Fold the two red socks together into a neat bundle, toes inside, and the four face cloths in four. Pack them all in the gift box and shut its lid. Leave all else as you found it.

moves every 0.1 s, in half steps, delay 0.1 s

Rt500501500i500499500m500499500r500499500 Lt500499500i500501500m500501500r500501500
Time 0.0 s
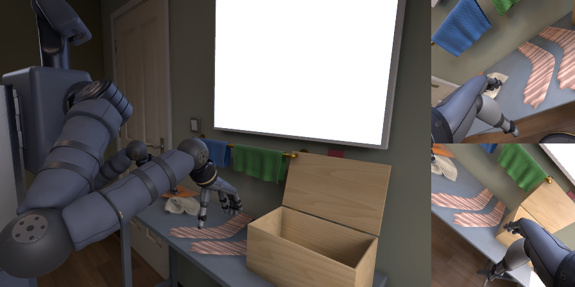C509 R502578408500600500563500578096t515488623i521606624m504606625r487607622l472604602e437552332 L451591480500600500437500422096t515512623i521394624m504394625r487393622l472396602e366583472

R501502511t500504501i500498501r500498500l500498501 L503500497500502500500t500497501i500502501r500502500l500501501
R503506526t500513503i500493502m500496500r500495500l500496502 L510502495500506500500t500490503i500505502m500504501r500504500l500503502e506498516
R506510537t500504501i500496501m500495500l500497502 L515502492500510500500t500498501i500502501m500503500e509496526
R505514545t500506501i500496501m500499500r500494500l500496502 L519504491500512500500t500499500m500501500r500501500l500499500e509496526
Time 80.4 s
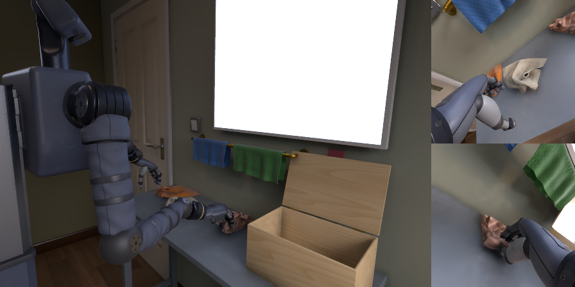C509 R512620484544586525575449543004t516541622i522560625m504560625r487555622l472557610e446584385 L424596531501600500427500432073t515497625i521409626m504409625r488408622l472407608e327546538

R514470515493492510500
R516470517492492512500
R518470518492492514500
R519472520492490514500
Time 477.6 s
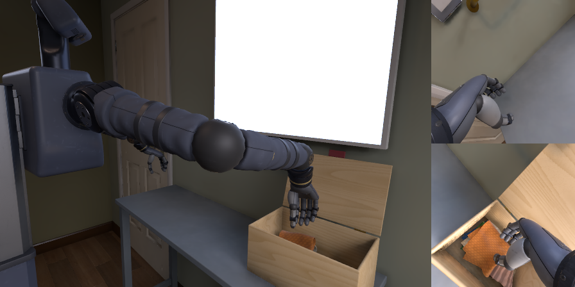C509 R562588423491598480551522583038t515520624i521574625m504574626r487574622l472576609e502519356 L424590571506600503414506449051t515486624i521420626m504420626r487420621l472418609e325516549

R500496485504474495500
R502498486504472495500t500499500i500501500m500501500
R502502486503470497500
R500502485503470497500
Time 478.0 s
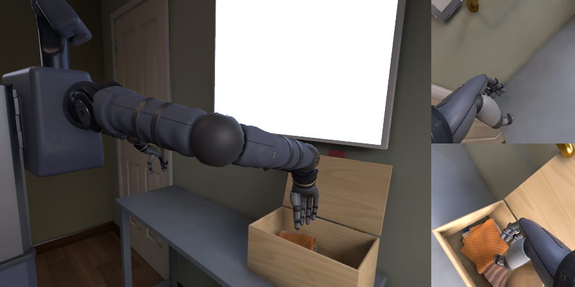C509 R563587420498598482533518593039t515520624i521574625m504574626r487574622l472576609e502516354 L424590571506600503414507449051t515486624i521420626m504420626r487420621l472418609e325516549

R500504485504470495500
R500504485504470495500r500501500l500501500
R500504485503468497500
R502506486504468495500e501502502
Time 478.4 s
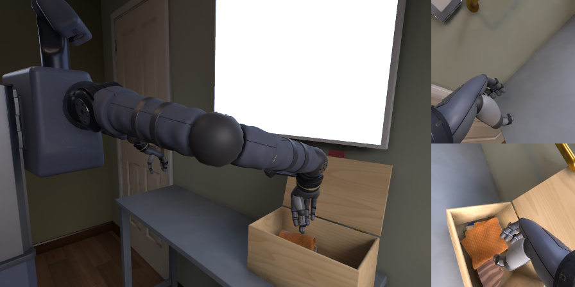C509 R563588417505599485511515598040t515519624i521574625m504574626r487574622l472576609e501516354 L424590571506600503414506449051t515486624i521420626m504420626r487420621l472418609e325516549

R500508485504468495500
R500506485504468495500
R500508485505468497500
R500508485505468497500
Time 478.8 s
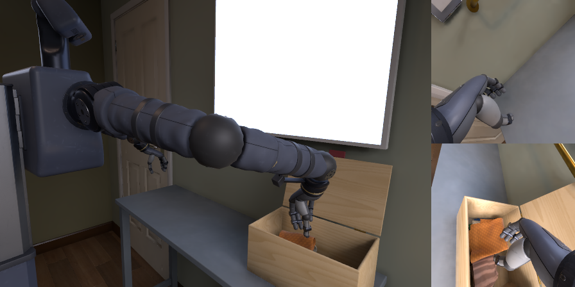C509 R564589414512599490487512598040t515519624i521574625m504575626r487575622l472577609e501517354 L424590571506600503414507449051t515486624i521420626m504420626r487420621l472418609e325516549

R502508486505468497500
R500508485505470497500
R500508487505470497500
R500510487503472497500
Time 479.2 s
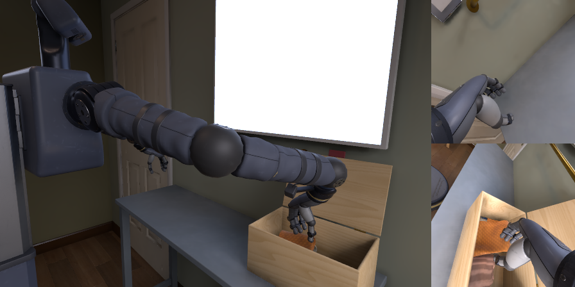C509 R564591411516599498464508593040t515519624i521574625m504575626r487575622l472577609e502522356 L424590571506600503414506449051t515486624i521420626m504420626r487420621l472418609e325516549

R501512488502474499500
R501514490504474499500
R500516492506476500500
R500516492504478499500
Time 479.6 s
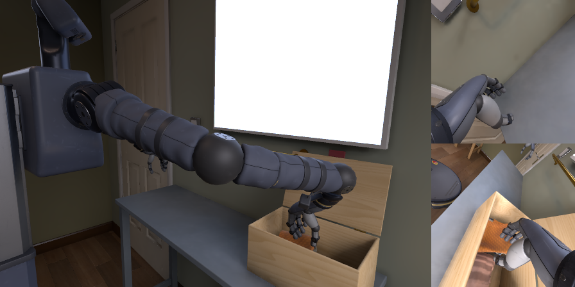C509 R564593409517598505445506583040t515519624i521574625m504575626r487575622l472577609e503527360 L424590571506600503414507449051t515486624i521420626m504420626r487420621l472418609e325516549

R500518492504480499500
R500522492506482502500
R500528494506486502500
R499530496504488501500
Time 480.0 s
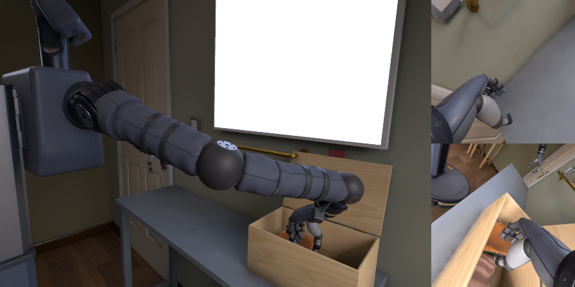C509 R565598407516598512432502574040t515519624i521574625m504575626r487575622l472577609e504531366 L424590571506600503414507449051t515486624i521420626m504420626r487420621l472418609e325516549

R501518498
R500504500500498500500
hold
hold
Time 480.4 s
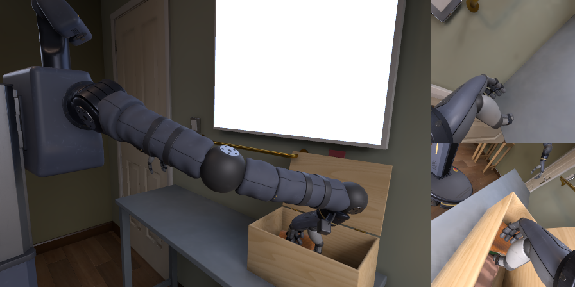C509 R565602407515598515428500570040t515519624i521574625m504575626r487575622l472577609e505534370 L424590571505600503414506449051t515486624i521420626m504420626r487420621l472418609e325516549

R501500498
R500506500
R499510502
R500510500
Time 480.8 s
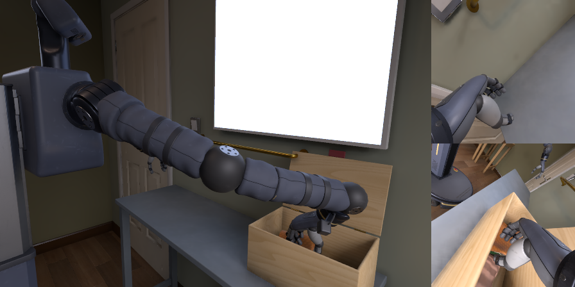C509 R564602407515598515428500570040t515519624i521574625m504575626r487575622l472577609e505534370 L424590571506600503414507449051t515486624i521420626m504420626r487420621l472418609e325516549

R500510500
R500510500
R500510500
R500512500
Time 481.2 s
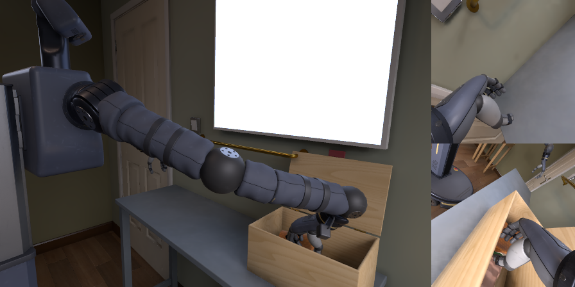C509 R564604407515598515428500570040t515519624i521574625m504575626r487575622l472577609e505535372 L424590571506600503414507449051t515486624i521420626m504420626r487420621l472418609e325516549

R500512500
R500510500
R498510499
R498510499
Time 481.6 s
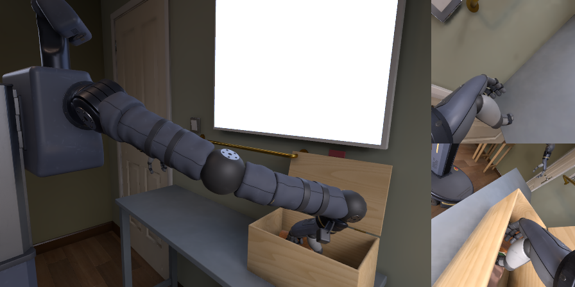C509 R564607407515598515428500570040t515519624i521574625m504575626r487575622l472577609e505536374 L424590571506600503414506449051t515486624i521420626m504420626r487420621l472418609e325516549

R500510500
R499510502
R500506500
hold
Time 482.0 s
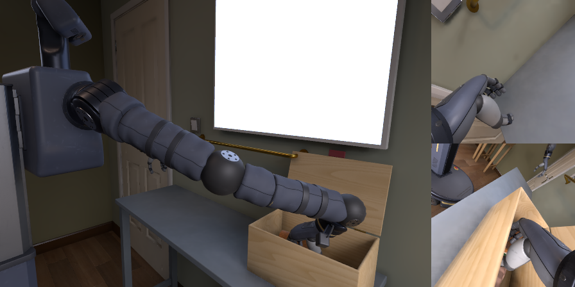C509 R564609407515598515428500570040t515519624i521574625m504575626r487575622l472577609e505537375 L424590571506600503414507449051t515486624i521420626m504420626r487420621l472418609e325516549

hold
hold
Rt500503500i500499500m500499500r500494500l500494500
Rt501508499i500496500m500497499r500497500l500498500
R499500502t500502500i500499500m500499500r500495500l500495500
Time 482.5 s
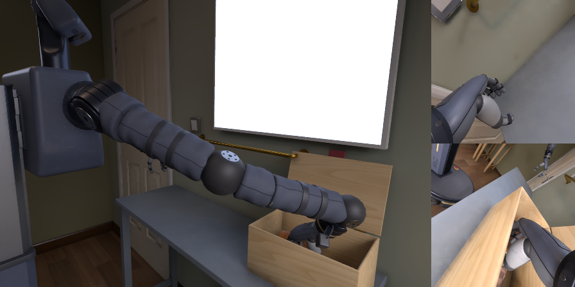C509 R564610407515598515428500570039t515520624i521574625m504574626r487574622l472576609e505537376 L424590571506600503414507449051t515486624i521420626m504420626r487420621l472418609e325516549

Rt500505499i500497499m500498499r500496500l500496500
Rt500501500i500497500m500497500r500498500l500498500
Ri500498500m500499500r500498500l500498500
R498500501t500505499i500497500m500499500r500498500l500498500
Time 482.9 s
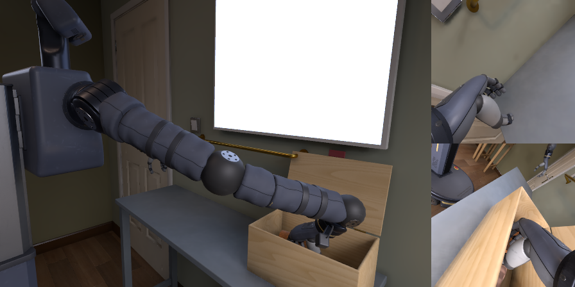C509 R564610407515598515428500570030t515525624i521571625m504572625r487568622l472571609e505537376 L424590571506600503414506449051t515486624i521420626m504420626r487420621l472418609e325516549

Rt500499500i501500500r500497500l500497500
Rt500504500i500498500m500498500
Rt500497501i500501500m500501500
Rt500503500i500498500m500499500r500499500
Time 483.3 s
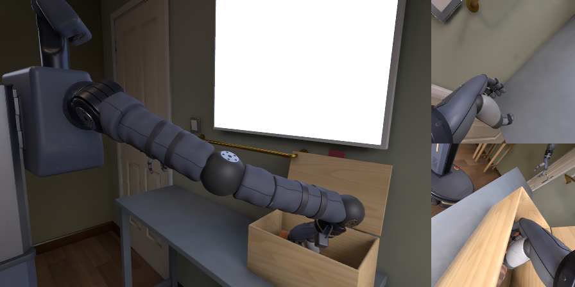C509 R564610408515598515428500570026t515528624i521569625m504570625r487566622l472568609e505537375 L424590571506600503414507449051t515486624i521420626m504420626r487420621l472418609e325516549

Rt500499500m500497500r500502500l501501500
Rt500502500i500499500m500499500r500499500l501499500
Rt500506499i500497500m500499500l500498500
Rt500499500i500501500r500498500
Rt500502500i500498500m500498500r500497500l500498500
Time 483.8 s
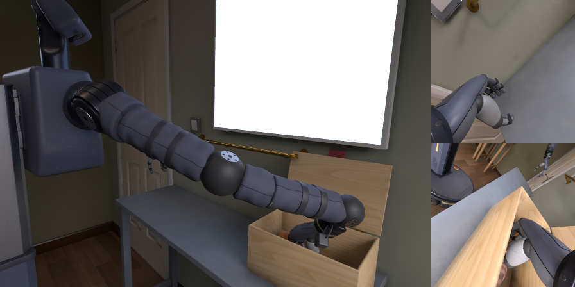C509 R564610408515598515428500570023t515529624i521567625m504569625r487565622l473567609e505537375 L424590571506600503414506449051t515486624i521420626m504420626r487420621l472418609e325516549

Rt500506498i500496499m500497499l500498500
Rt501510498i499494499m500497500
Rm500497500r500499500l500498500
R499500502m500498500r500499500
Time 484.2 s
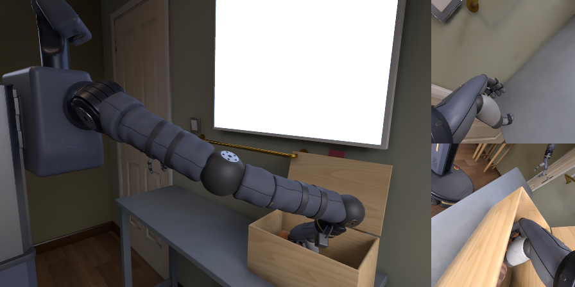C509 R564610408515598515428500570014t516535622i521563624m504566624r487562622l472565609e505537375 L424590571506600503414506449051t515486624i521420626m504420626r487420621l472418609e325516549

Rt500503499i500498499m500497499r500498500l500498500
R498500501i500498500r500497500l500498500
Rt500502500
hold
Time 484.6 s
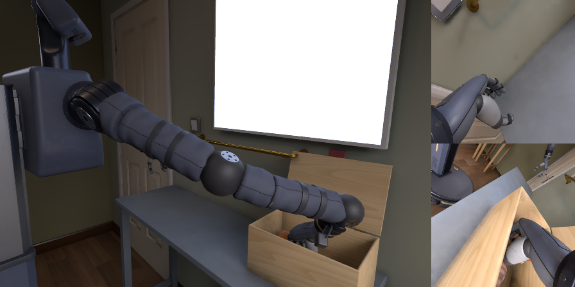C509 R564610408515598515428500570006t516540621i520560624m504563624r487561622l472562609e505537375 L424590571506600503414506449051t515486624i521420626m504420626r487420621l472418609e325516549

Rt500502500i500498500m500499500l500499500
Rm500498500r500499500l500498500
R499500502i500498499r500498500
Rt500502499i500498499m500498500l500498500
R498500501
hold
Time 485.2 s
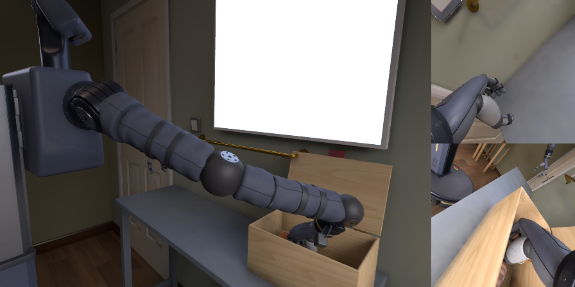C509 R564610408515598515428500570002t516542621i520558624m504560624r487557622l472559609e505537374 L424590571506600503414506449051t515486624i521420626m504420626r487420621l472418609e325516549

Rt500502500
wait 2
R500498500i500497500m500499500r500499500
R502496501500502500500t500502499l500499500
R501492502
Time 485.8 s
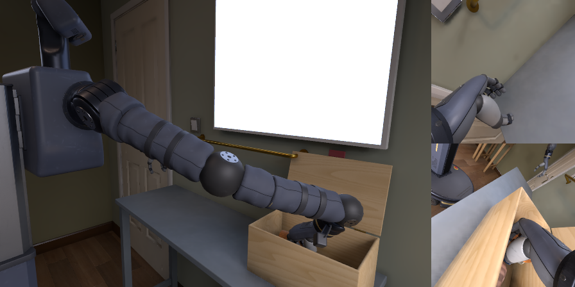C509 R564610408515598515428500570001t516542622i520558624m504560624r487557622l472559609e505537374 L424590571506600503414506449051t515486624i521420626m504420626r487420621l472418609e325516549

R501492504500502500500t500503499i500497499m500499500r500499500
R502492507
R502492507500502500500
R502492509500504500500t500503499i500497499l500499500
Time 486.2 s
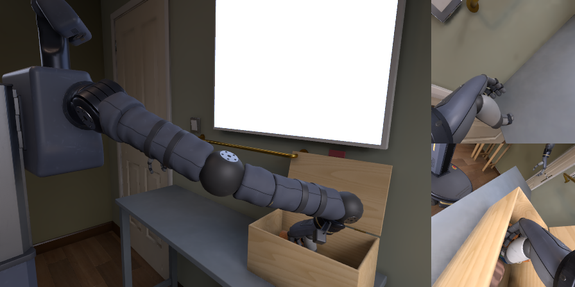C509 R564608409515598515429500571001t516542622i521557624m504558624r488556622l472558609e505537374 L424590571506600503414507449051t515486624i521420626m504420626r487420621l472418609e325516549

R504492507500504500500r500499500
R504492507500504500500
R503494509500506500500
R503494509500506500500
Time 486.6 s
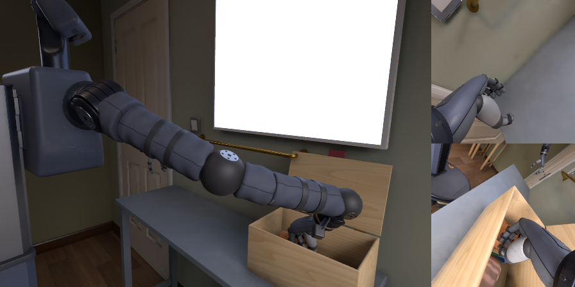C509 R565606411515598514431500573000t515542622i521557624m504558624r488555622l472557609e505536373 L424590571506600503414507449051t515486624i521420626m504420626r487420621l472418609e325516549

R503494509502504501500
R503494509502506501500
R503498509500506500500
R502498507500504500500
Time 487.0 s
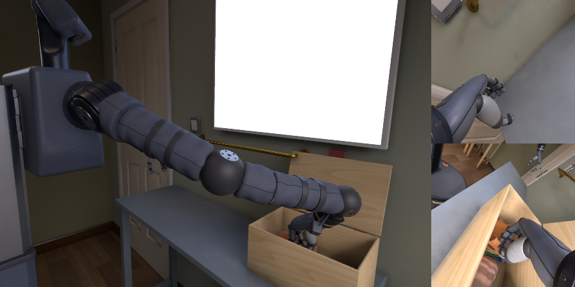C509 R566605413515598514435499576000t515543622i521557624m504558624r488555622l472557609e505536373 L424590571506600503414506449051t515486624i521420626m504420626r487420621l472418609e325516549

R501498504500502500500
R500500500
hold
hold
hold
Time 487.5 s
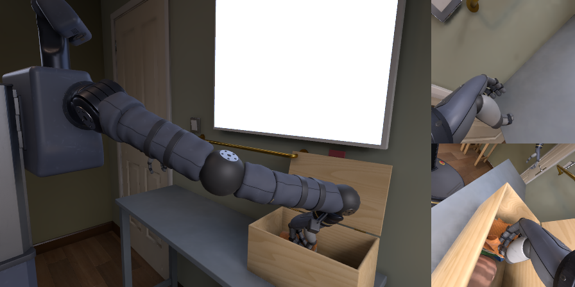C509 R566605414516598514436500577000t514543621i521557624m504558624r488555622l472557609e505536373 L424590571506600503414506449051t515486624i521420626m504420626r487420621l472418609e325516549

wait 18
R500500500498500501500
R502502499494498505500
R502504499493496508500
R502504499491494510500
R507506498491494510500
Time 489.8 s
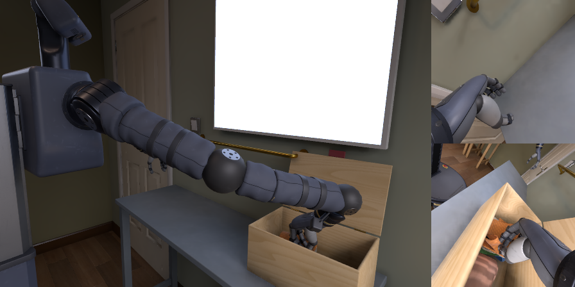C509 R566605413512599511435500576000t514543621i521557624m504558624r488555622l472557609e506536378 L424590571506600503414507449051t515486624i521420626m504420626r487420621l472418609e325516549

R504504499491494510500
R497498503492496506500
R498496501495498503500e505490520
Re503494511
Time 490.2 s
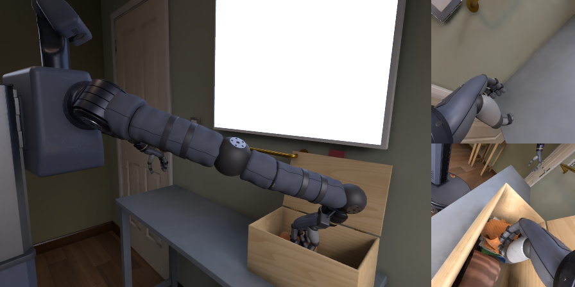C509 R566606413505600505432500573000t514543621i521557624m504558624r488555622l472557609e511532394 L424590572505600503414506449051t515486624i521420626m504420626r487420621l472418609e325516549

hold
R500500500
hold
hold
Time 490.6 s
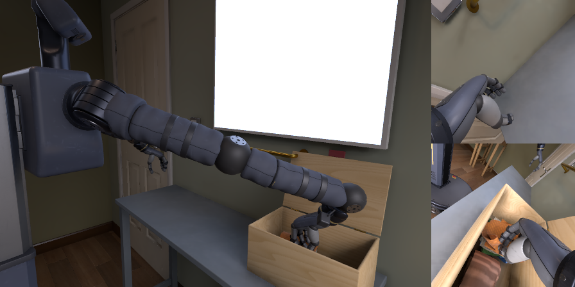C509 R566606413505600504432500573000t514543621i521557624m504558624r488555622l472557609e511531395 L424590571506600503414507449051t515486624i521420626m504420626r487420621l472418609e325516549

R499502498502500499500e495508480
R499504496503502497500e488518455
R500504494504502495500e488518450
R499502496506502493500e490514457
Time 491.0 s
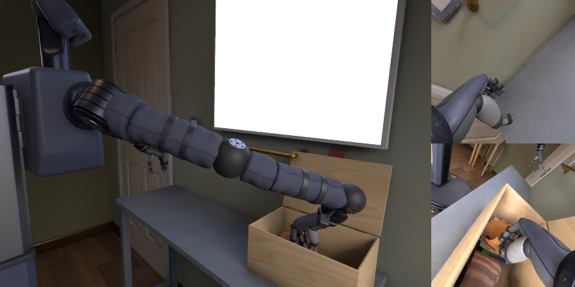C509 R566606413506600505432500573000t514543621i521557624m504558624r488555622l472557609e510533391 L424590571506600503414506449051t515486624i521420626m504420626r487420621l472418609e325516549

R499502498506502495500
R499502498506502495500
R499504498506500495500
R499504496506500495500
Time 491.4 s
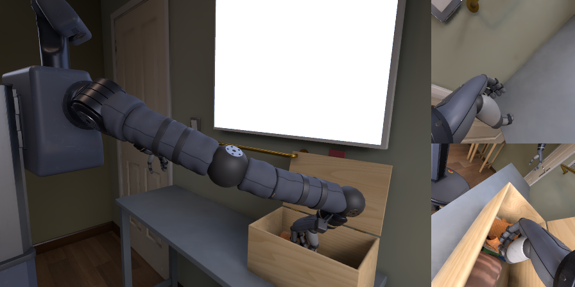C509 R566607412510599509433500574000t514543621i521557624m504558624r488555622l472557609e508536383 L424590571506600503414506449051t515486624i521420626m504420626r487420621l472418609e325516549

R499504496506502495500
R497504495506502495500
R499504496507502496500
R500504494506502495500 L500500500
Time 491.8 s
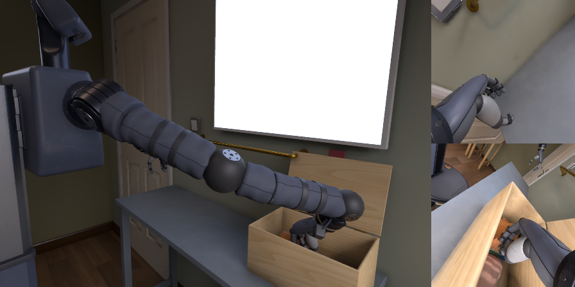C509 R566608411514598513434499575000t514543621i521557624m504558624r488555622l472557609e506537378 L424590571506600503414506449051t515486624i521420626m504420626r487420621l472418609e325516549

R499500496505502497500t501499501i500499500m500502501r500503500l500503500
R501494496t501494502i500501500r500505500l500505500
R502490499504502499500t501482503i500512501m500511501r500514500l500512500
R502484501506504500500t500487502i500509501m500506501r500506500l501505500
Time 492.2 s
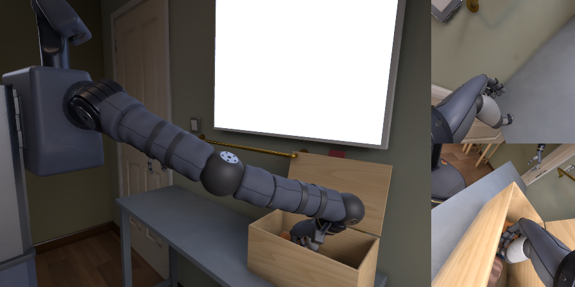C509 R566608410516597516435498576002t515541622i521557624m504560625r488557622l472560609e505537375 L424590571506600503414507449051t515486624i521420626m504420626r487420621l472418609e325516549

R501482502506506500500t500487501i500510501m500509501r500510500l500510500
R501482502504506499500t500498500i500501500m500501500r500502500l500503500
R503482503504504501500t500491500i500508500m500508500r500510500l500510500
R505480504506504502500t500499500i500501500m499500500r500501500l500501500
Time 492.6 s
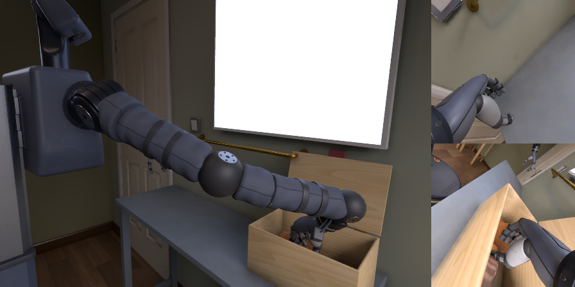C509 R567604411517597520438495578028t515526624i521568626m504569626r487568622l472570609e504537372 L424590571506600503414506449051t515486624i521420626m504420626r487420621l472418609e325516549

R505482506506504502500t500491500i500508500m500508500r500508500l500509500
R503484505506504502500t500498500i500501500m500501500r500501500l500502500
R505488506506506502500t500491500i500509500m500509500r500509500l501508500
R505492506504506501500t500499500i500501500m500501500r500501500l501501500
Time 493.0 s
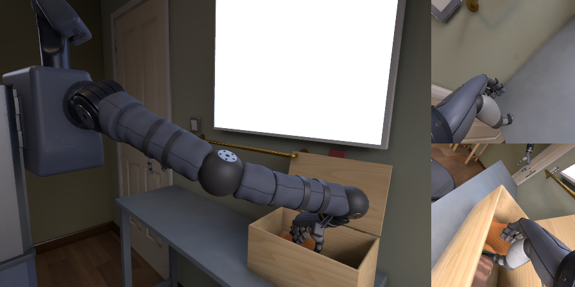C509 R568600412516596523440491580040t515520624i521575626m504574626r487575622l472577609e504536371 L424590571506600503414506449051t515486624i521420626m504420626r487420621l472418609e325516549

R504494507504504501500t500493500i500506500m500507500r500507500l500506500
R504496507506504502500t500499500i500501500m500501500r500501500l500501500
R504498507506504502500t500495500i500505500m500505500r500505500l500505500
R504498507506504502500t500498500i500501500m500501500r500501500l500501500
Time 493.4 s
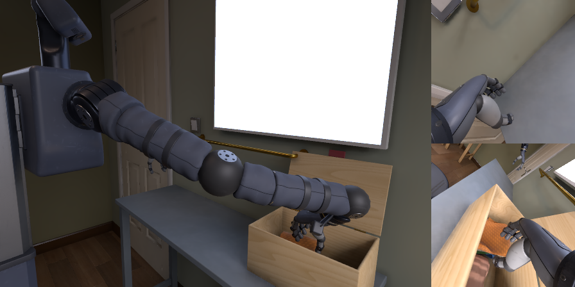C509 R569599414516595526444487582050t515514625i521579626m504580626r487580622l472582609e504536372 L424590571506600503414506449051t515486624i521420626m504420626r487420621l472418609e325516549

R506498508506504502500t500497500i500503500m500503500r500503500l500503500
R506498508506504502500t500498500
hold
R499500502
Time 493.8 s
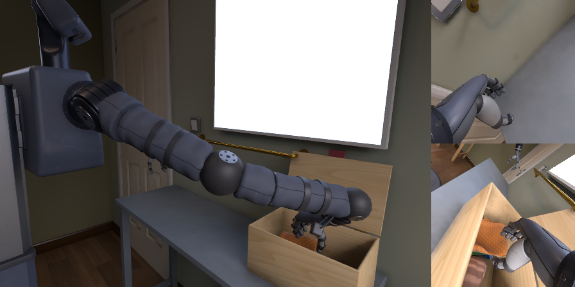C509 R570598416516594530446482583056t515511625i521582626m504583626r487583622l472585609e505537374 L424590571506600503414507449051t515486624i521420626m504420626r487420621l472418609e325516549

hold
hold
hold
R500504500
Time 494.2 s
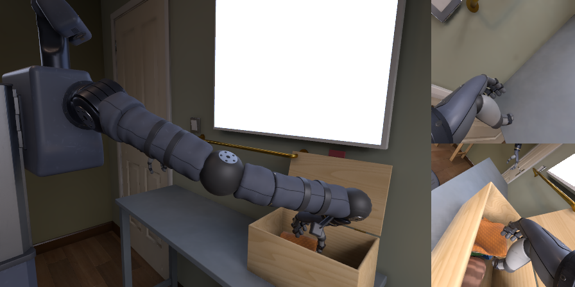C509 R570598416516594530446483583057t515511625i521583626m504583626r487583622l472585609e505537374 L424590571506600503414507449051t515486624i521420626m504420626r487420621l472418609e325516549

R502508501
R502510501
R499510502
R499512502499500502500
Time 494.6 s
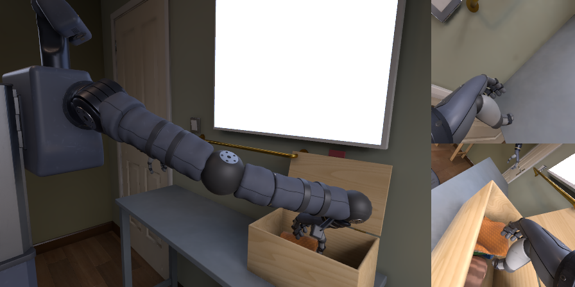C509 R570600416516594530446483583057t515511625i521583626m504583626r487583622l472585609e505537376 L424590571506600503414506449051t515486624i521420626m504420626r487420621l472418609e325516549

R500512500
R502510501
R500510500
R499510502
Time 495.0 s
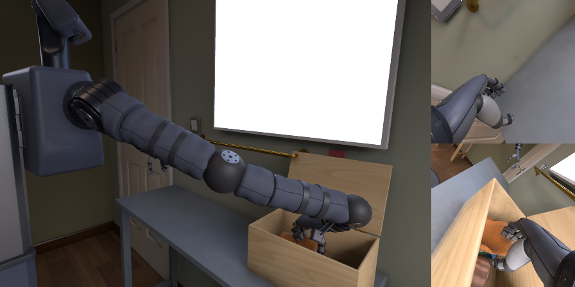C509 R570603416515594530447482583057t515511625i521583626m504583626r487583622l472585609e506537379 L424590571506600503414506449051t515486624i521420626m504420626r487420621l472418609e325516549

R500512500
R500510500498500499500
R502510501
R502512501
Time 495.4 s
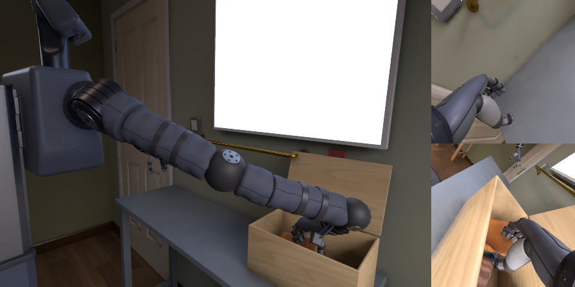C509 R570605416515594529446483583057t515511625i521583626m504583626r487583622l472585609e507538382 L424590571506600503414506449051t515486624i521420626m504420626r487420621l472418609e325516549

R499510502499500502500
R498510501
R499510502
hold
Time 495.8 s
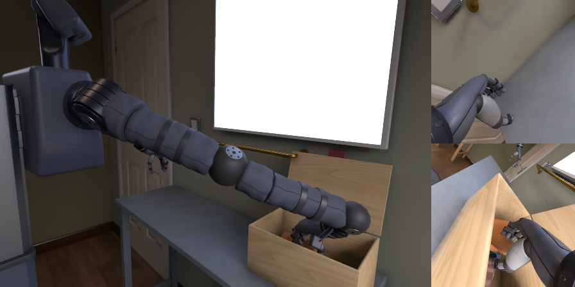C509 R570608417514595529447483583057t515511625i521583626m504583626r487583622l472585609e508536388 L424590571506600503414506449051t515486624i521420626m504420626r487420621l472418609e325516549

R500502500
hold
R500500500
hold
